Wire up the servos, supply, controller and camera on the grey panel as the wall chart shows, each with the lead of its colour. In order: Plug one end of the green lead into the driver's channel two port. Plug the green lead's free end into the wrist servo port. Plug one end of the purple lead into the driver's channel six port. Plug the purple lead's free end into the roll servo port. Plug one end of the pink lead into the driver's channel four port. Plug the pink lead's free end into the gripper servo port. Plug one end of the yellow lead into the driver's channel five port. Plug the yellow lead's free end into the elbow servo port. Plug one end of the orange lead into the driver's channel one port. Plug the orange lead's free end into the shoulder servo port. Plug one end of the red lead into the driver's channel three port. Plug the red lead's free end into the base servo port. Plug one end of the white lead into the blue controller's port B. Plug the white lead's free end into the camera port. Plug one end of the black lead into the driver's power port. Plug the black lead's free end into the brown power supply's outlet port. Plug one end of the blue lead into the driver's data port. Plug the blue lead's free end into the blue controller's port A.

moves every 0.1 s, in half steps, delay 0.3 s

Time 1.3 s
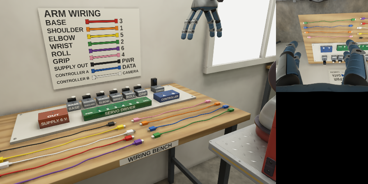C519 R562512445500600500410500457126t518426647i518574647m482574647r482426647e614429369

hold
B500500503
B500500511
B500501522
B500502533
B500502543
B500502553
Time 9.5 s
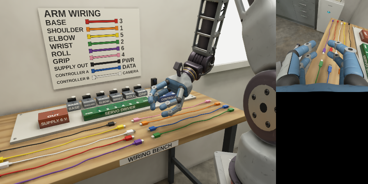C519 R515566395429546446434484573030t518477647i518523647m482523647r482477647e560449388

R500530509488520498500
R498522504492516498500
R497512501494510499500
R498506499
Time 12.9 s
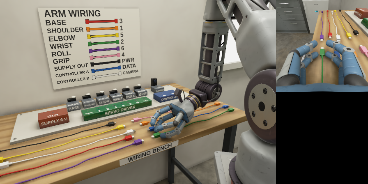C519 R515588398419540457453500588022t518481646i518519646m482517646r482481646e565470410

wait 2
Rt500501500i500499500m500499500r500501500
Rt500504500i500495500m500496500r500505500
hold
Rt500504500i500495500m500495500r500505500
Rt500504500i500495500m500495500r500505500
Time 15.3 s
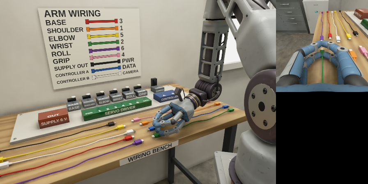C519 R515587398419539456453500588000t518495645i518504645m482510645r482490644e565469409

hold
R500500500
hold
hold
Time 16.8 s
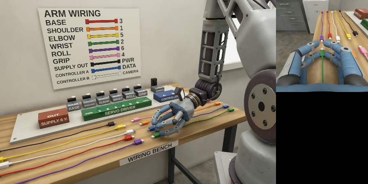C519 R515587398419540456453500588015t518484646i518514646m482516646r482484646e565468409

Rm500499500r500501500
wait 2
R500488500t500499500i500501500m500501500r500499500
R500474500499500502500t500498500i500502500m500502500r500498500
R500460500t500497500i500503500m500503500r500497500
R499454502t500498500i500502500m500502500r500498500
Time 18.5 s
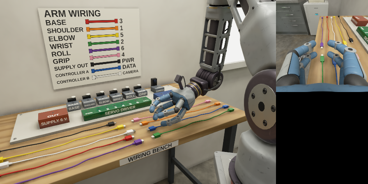C519 R515576398419539456453500588030t518477647i518523647m482523647r482477646e565460401

R519526511t500501500i500499500m500499500r500501500
R519532511t500506498i500491497m500491497r500509497
R517536507t500495503i500509504m500508504r500492504
R504534502i500506502m500506502
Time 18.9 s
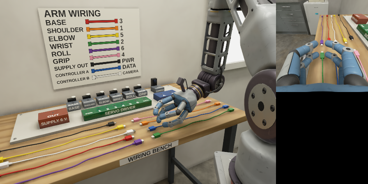C519 R518579400419539456453500588010t518485644i518512644m482512644r482488643e567462403

R491530495
R482518490
R481506489r500499500
R482500490
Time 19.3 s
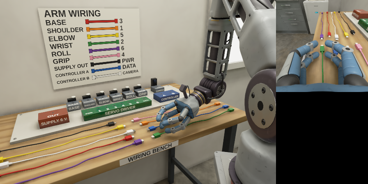C519 R520586401419539456452500588019t518482646i518517646m482517646r482483646e569468409

R488500493
hold
R498500499
Rt500502500i500498500m500499500r500502500
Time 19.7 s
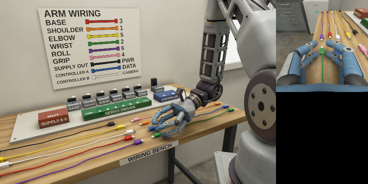C519 R516588399419539456452500588022t518481647i518519647m482519646r482481647e566470410

Rt500505500i500495500m500495500r500505500
Rt500505500r500505500
Rt500505500i500495500m500495500r500505500
Rt500505500i500495500m500495500r500505500
Rt500505500i500495500m500499500r500501500
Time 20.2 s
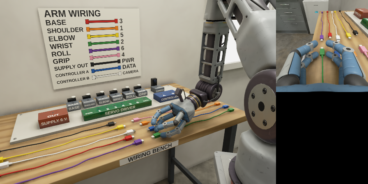C519 R515588398419539456453500588018t518483647i518517647m482518646r482483647e566470410

Rt500505500i500495500m500500499
Rt500505500i500495500m500500499
Rt500505500i500495500
Rt500502499i500496498m500496499r500506498
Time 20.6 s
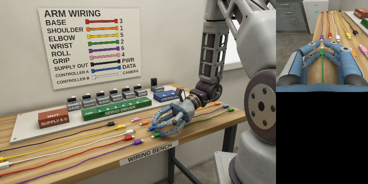C519 R516588398419539456453500588006t518490647i518511647m482515647r482486647e566470410

Rt500511494i500483491m500482493r500520491
Rt500521487i500470480m500468483r500533481
Rt500527481i500462471m500459473r500541472
Rm500460473r500540472
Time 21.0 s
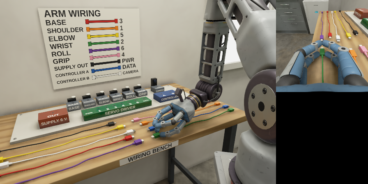C519 R516588398419539456453500588000t518494647i518508647m482515646r482486647e566470410

Rt500525483i500464474m500465476r500535476
R500500500t500525483i500463473m500464475r500536475
Ri500463472r500536474
Rm500463475
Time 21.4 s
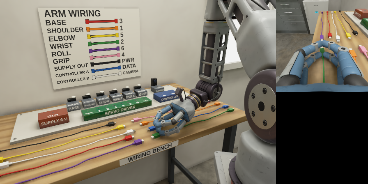C519 R516588398419539456453500588000t518496645i518505645m482510645r482492645e566470410

hold
hold
Rt500519488i500470480m500470481r500530481
Rt500503497i500490494m500487494r500511494
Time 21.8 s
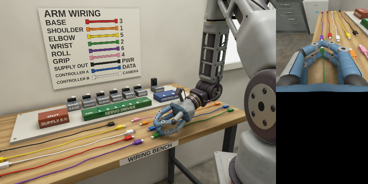C519 R516588398419539456453500588000t518496645i518505645m482510645r482492645e566469410

Rt500488501i500509501m500505500r500493501
Rt500486502i500514502m500509502r500489502
Rm500511502r500487502
Rt500494501m500507501r500492501
Rm500502500r500497500
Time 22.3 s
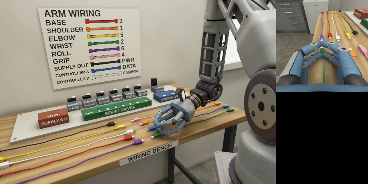C519 R516588398419539456453500588000t518493645i518506644m482510645r482491645e566469410

hold
Rr500501500
hold
hold
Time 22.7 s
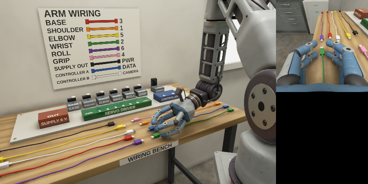C519 R516588398419539456453500588022t518481647i518519647m482519646r482481646e566469410

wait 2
R498502499500502500500
R496504495500504500500
R495506493501506498500
R495506493
R496506495
R496506498
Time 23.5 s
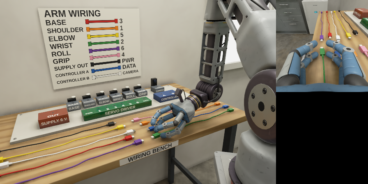C519 R515588398418539458454500589022t518481647i518519647m482519646r482481646e566470410

R498506499
R500508500
R500500500
hold
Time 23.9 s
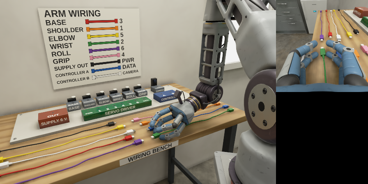C519 R514589397418540459455500589022t518481647i518519647m482519646r482481646e565470410

Rr500500501
hold
hold
hold
Rt500502500i500498500m500499500r500502500
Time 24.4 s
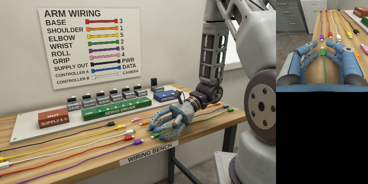C519 R514589397418540459455500589022t518481647i518519647m482519646r482481647e565470410

Rt500505500i500494500m500495500r500506500
Rt500505500
Rt500505500i500494500m500495500r500506500
Rt500505500i500494500m500495500r500507499
Rt500505500i500494500m500499500r500502499
Rt500505500i500494500
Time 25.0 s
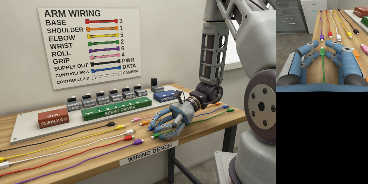C519 R514589397418540459455500589014t518485647i518515647m482516647r482484647e565470410

Rt500505500i500494500
Rt500505500m500500499
Rt500506496i500489494m500488495r500513495
Rt500516491i500475485m500473487r500527487
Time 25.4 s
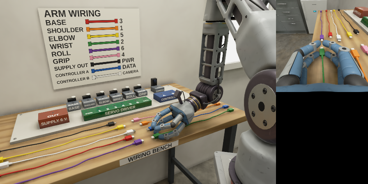C519 R514589397418540459455500589001t518491647i518508647m482515647r482485647e565470410

Rt500525483i500463472m500461476r500540475
Rt500527482i500462470m500459473r500542472
hold
Rr500541472
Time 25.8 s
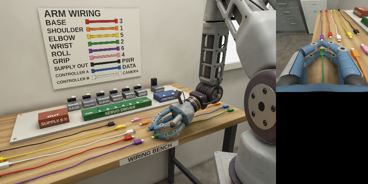C519 R514589397418540459455500589000t518494646i518505646m482513646r482487647e565470410

R498498499
R493486496504496500500
R486472492511492497500
R473462487516488495500
R460460481520484493500
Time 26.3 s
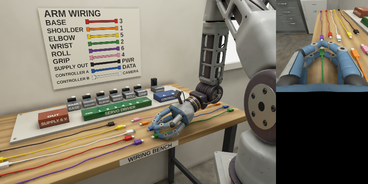C519 R514589397418540459455500589000t518495645i518504646m482512646r482487646e565470410

R445460475525480491500
R437462470528478490500
R429468468530478491500
R427474467531478490500
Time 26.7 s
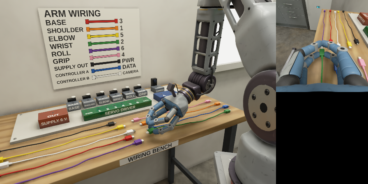C519 R508582394424548457446491584000t518495645i518504646m482512646r482487646e559460401

R425478466531476490500
R425480466531476490500
R423484465528476490500
R423486465530478491500
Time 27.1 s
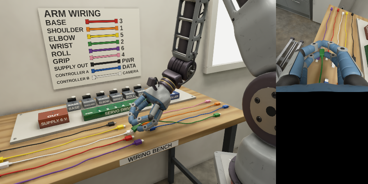C519 R493576387435563457432479570000t518495645i518504646m482512646r482487646e546448384

R424488468531478490500
R428488469531476490500
R430490473531476490500
R433490477531478490500
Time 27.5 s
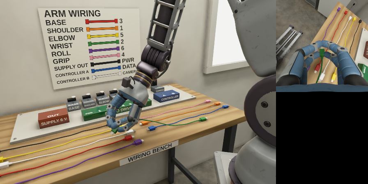C519 R478573380448576462420471552000t518495645i518504646m482512646r482487646e537442369

R438492484531478490500
R443494492528476490500
R451492498528476490500
R458494506531476490500
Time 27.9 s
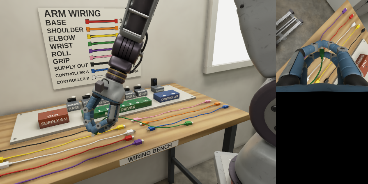C519 R463571375460588473410469531000t518495645i518504646m482512646r482487646e531439357

R466494520531478490500
R475496532531478490500
R493498551531476490500
R506498567531476490500
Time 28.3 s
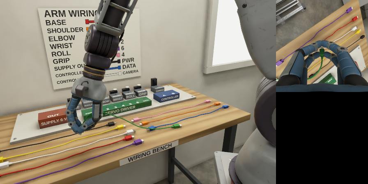C519 R454570376471595486404471508000t518495645i518504646m482512646r482487646e526440351

R523500588531478490500
R533500598531478490500
R538504605529478489500
R537506607528480490500
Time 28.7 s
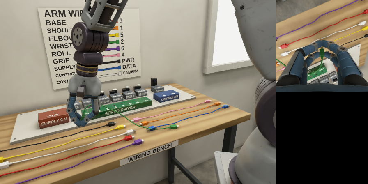C519 R453570388479598503403479486000t518495645i518504646m482512646r482487646e524441351

R533508610525482491500
R531508610523484492500
R524512607519488494500
R516516600514490496500
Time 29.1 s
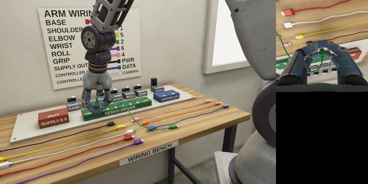C519 R460570411483597519406490468000t518495645i518504646m482512646r482487646e524442356

R508520584511494497500
R502520567508496498500
R497518544
R494516528
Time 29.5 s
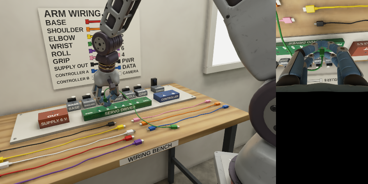C519 R465573432485595529409498459000t518495645i518504646m482512646r482487646e523446366

R495508513
hold
hold
hold
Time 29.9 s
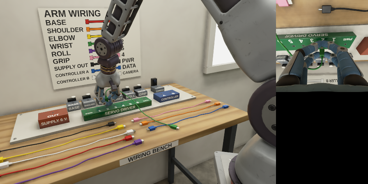C519 R464577441485594531409500458000t518495645i518504646m482512646r482487646e520451372

hold
R499502497
R498504495
R498506492501498498500
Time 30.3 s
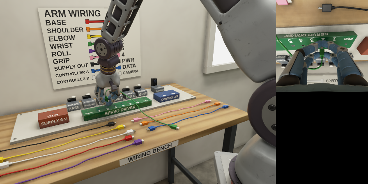C519 R464577441485594531409500458000t518495645i518504646m482512646r482487646e520451372

R498508492
R497510496
R500510500
R500510500498500499500
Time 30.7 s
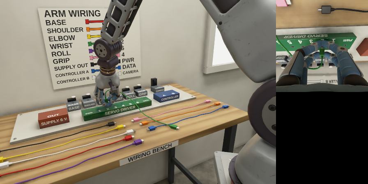C519 R464578440486594531410500457000t518495645i518504646m482512646r482487646e520451372

R502508501493502496500
R500508500487502495500
R501508498483500493500
R502510496482498492500
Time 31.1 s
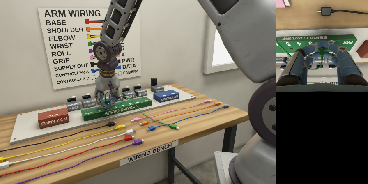C519 R463580440486594531410501457000t518495645i518504646m482512645r482487646e519452373

R502512496488500493500
R502516496
R502520496
R501520498
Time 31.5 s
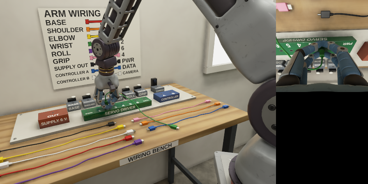C519 R464580439490597521410500457000t518495645i518504646m482512645r482487646e518454375

R501520498r500541472
R502522496
R502522496r500541473
hold
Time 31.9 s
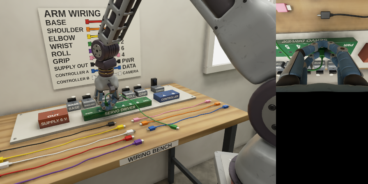C519 R464582439491597521409500458000t518495645i518504646m482512645r482487646e517455376

R501500498498500499500
hold
hold
Rr500542472
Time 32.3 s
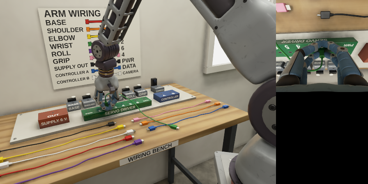C519 R463582439491597521409500458000t518495645i518504646m482512645r482487645e517455376

hold
hold
R500500500500500500500
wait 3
Rt500525484i500464473m500461475r500540474
Rt500514491i500477484m500473485r500529484
Rt500497499i500499497m500493497r500508496
Rt500487501i500513501m500506501r500495500
Rt500488502i500514502m500507501r500494500
Rm500507501
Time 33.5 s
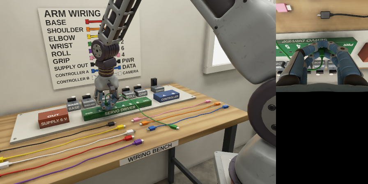C519 R464581439491597521409500458000t518495645i518504646m482512645r482487646e517455376

Rm500504501r500497501
Rm500501500r500499500
R502500496m500499500
R511498481496500498500r500501500
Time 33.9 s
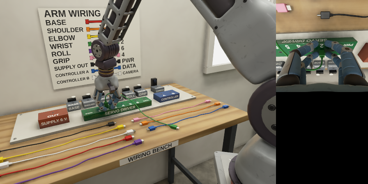C519 R464581439491597521409500458018t518483646i518516646m482518646r482482646e517455376

R518492462
R527486446496498498500
R534476441495498497500t500498500i500502500m500502500r500498500
R546462450486494488500r500498500
